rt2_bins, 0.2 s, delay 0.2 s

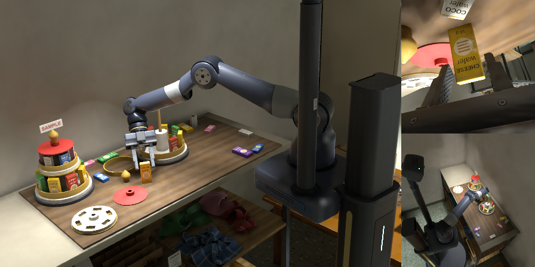R 465 408 75, -64 27 -72, -38 -93 -1, 46. Base. Camera -925 1080 890, 76 -50 -42, -57 -82 -6

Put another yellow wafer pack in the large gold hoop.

0 126 129 132 107 75 131 148 128 128 128
